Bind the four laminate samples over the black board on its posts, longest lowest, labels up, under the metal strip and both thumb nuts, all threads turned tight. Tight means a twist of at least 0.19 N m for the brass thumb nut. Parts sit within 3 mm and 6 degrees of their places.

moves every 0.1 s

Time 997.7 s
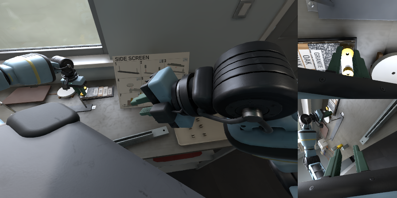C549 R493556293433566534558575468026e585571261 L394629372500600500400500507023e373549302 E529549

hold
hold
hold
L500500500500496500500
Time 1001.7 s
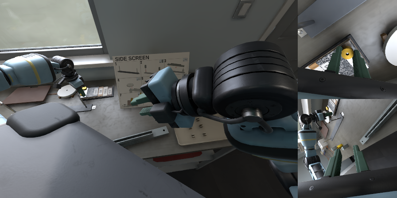C549 R493556293433566534558575468026e585571261 L394629372500600501421499561024e373549302 E529549

L500500500500523500500
L500501500500543500500
L500501500500552500500
L500501500500554501500
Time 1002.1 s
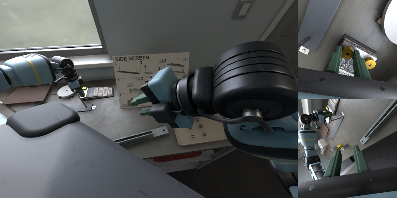C549 R493556293433566534558575468026e585571261 L394629372500600501463500593024e373549302 E529549

L500501500500554501500
L500501500500554501500
L500501500500554501500
L500501500500554500500
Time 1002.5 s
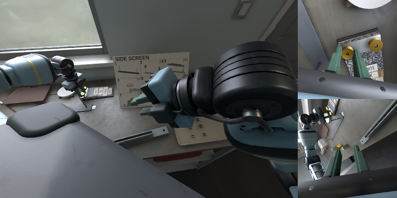C549 R493556293433566534558575468026e585571261 L394629372499600500542500591024e373550302 E529549

L500501500500554500500
L500501500500554500500
L500501500500554501500e500497501
L500501500500554501500
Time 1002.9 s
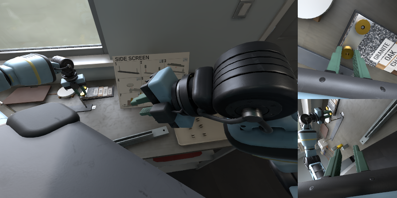C549 R493556293433566534558575468026e585571261 L394629372500600500595500532024e373549302 E529549

L500501500500554500500
L500501500500554500500
L500501501500554500500
L500501501500554500500
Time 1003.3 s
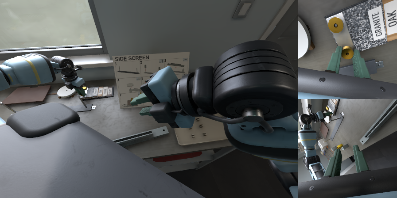C549 R493556293433566534558575468026e585571261 L394628372500600500588500453024e373549302 E529549

L500501500500554501500
L500500500500554501500
L500500500500554501500
L500500500500554500500
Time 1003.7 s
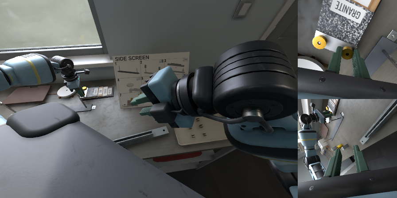C549 R493556293433566534558575468026e585571261 L394628372500600500526500404023e373549302 E529549

L500500500500554500500
L500500500500554501500
L500500500501554501500
L500500500500554500500
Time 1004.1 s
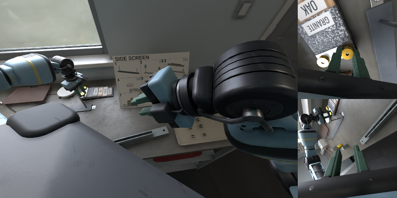C549 R493556293433566534558575468026e585571261 L394629372500600500448500415023e373549301 E529549

L500500500500554500500
L500500500500554500500
L500500500500553501500
L500500500500550501500e500497500
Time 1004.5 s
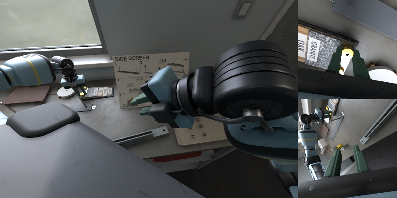C549 R493556293433566534558575468026e585571261 L394629372500600500402500479023e373550301 E529549

L500500500500532500500
hold
hold
L500500500500500500500
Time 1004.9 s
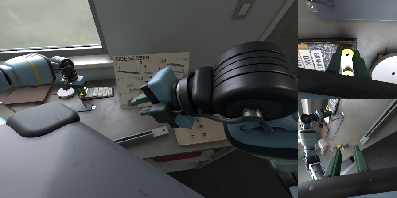C549 R493556293433566534558575468026e585571261 L394629372500600500400500507023e373549302 E529549

L500500500500500500511
hold
hold
hold
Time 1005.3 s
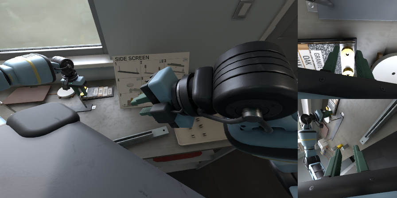C549 R493556293433566534558575468026e585571261 L394629372500600500400500507034e373549302 E529549

L500501500500496500500
L500500500500477500500
L500500500500457500500
L500500500500448500500
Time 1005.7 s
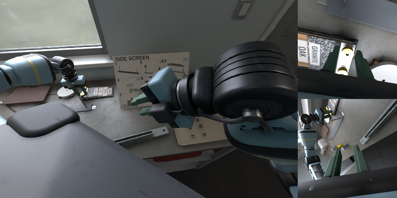C549 R493556293433566534558575468026e585571261 L394629372500600500403500474034e373549302 E529549

L500500501500447500500
L500500501500446499500
L500500500500446499500
L500500499500446500500
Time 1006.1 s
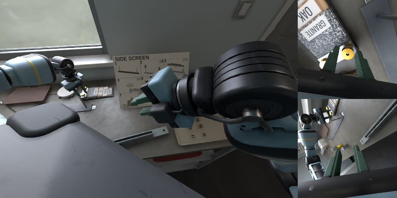C549 R493556293433566534558575468026e585571261 L394629372500600500452500412034e373549302 E529549

L500500500500446500500
L500500500500446500500
L500500500500446499500
L500500500500446499500
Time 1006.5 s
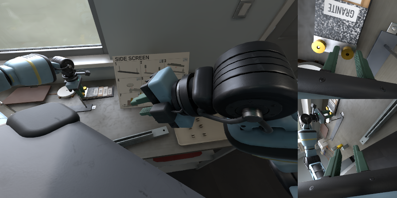C549 R493556293433566534558575468026e585571261 L394629372500600500531500405034e373550302 E529549

L500499500500446500500
L500500500500446500500
L500500500500446500500
L500500500500446500500e500496501
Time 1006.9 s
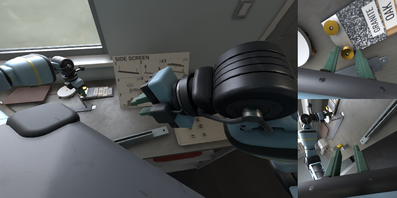C549 R493556293433566534558575468026e585571261 L394629372500600500590500457034e373550302 E529549

L500500500500446500500
L500499501501446499500
L500501499500446499500
L500500500500446500500
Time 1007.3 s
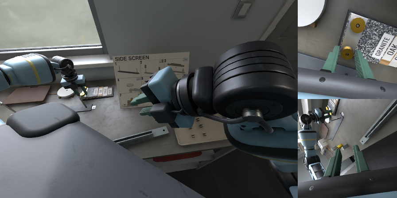C549 R493556293433566534558575468026e585571261 L394629372500600501593500536034e373549302 E529549

L500500500500446500500
L501500500500446499500
L500500500500446499500
L500500500500446500500
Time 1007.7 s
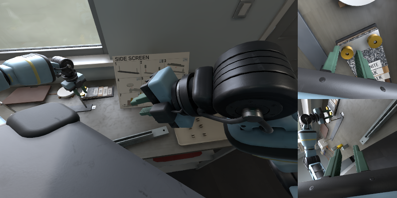C549 R493556293433566534558575468026e585571261 L394629372500600501537499593034e373549302 E529549

L500500500500446500500
L500500500500446499500
L500500500500446499500
L500500500500447499500
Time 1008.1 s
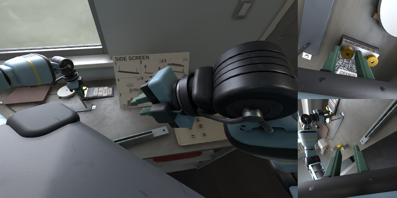C549 R493556293433566534558575468026e585571261 L394629372500600501458499591034e373549301 E529549

L500500500499450499500
L500500500499468500500
hold
hold
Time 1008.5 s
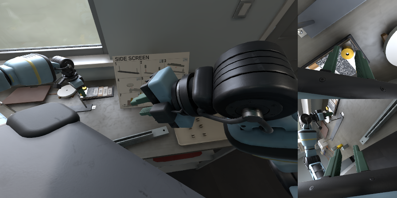C549 R493556293433566534558575468026e585571261 L394629372500600500421500561034e373550302 E529549

L500500500500500500479
hold
hold
hold
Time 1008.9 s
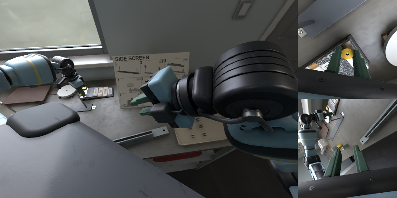C549 R493556293433566534558575468026e585571261 L394629372500600500421500561024e373550302 E529549

L500500500500504500500
L500500500500523500500
L500500500500543500500
L500500500500552500500
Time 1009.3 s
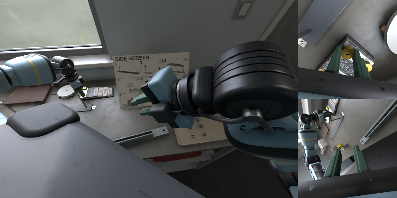C549 R493556293433566534558575468026e585571261 L394629372500600500445500583024e373550302 E529549

L500500500500554500500
L500500500500554501500
L500500500501554501500
L500500500501554500500e499496500
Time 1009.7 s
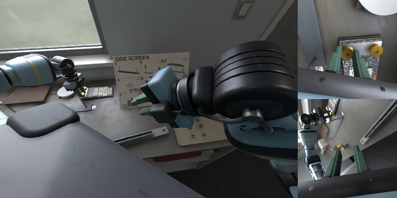C549 R493556293433566534558575468026e585571261 L394629372499600500523500597024e373550301 E529549

L500500500500554500500
L500500500500554500500
L500500501500554501500
L500500501500554501500
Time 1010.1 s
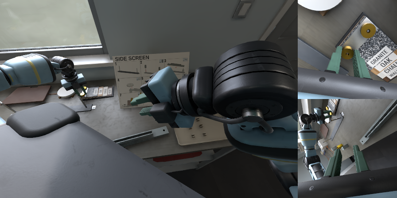C549 R493556293433566534558575468026e585571261 L394629372500600500586500550024e373549302 E529549

L500500500500554500500
L500500500500554500500
L500500500500554500500
L500500500500554500500
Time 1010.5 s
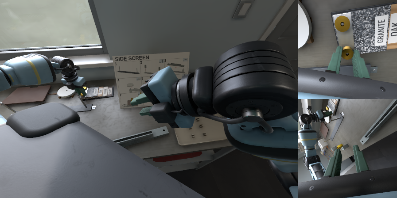C549 R493556293433566534558575468026e585571261 L394629372500600500596500471023e373549302 E529549

L500500500500554500500
L500500500500554500500
L500500500500554501500
L500500500501554501500
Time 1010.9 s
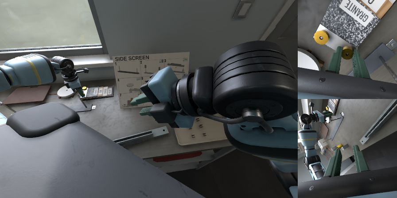C549 R493556293433566534558575468026e585571261 L394629372500600500545500411023e373550302 E529549

L500500500501554500500
L500500500500554500500
L500500500500554501500
L500500500500554501500
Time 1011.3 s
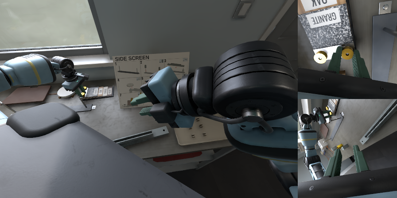C549 R493556293433566534558575468026e585571261 L394629372500600500466500406023e373550302 E529549

L500500500500554501500e500496501
L500500500500554501500
L500500500500555500500
L500500500500554500500
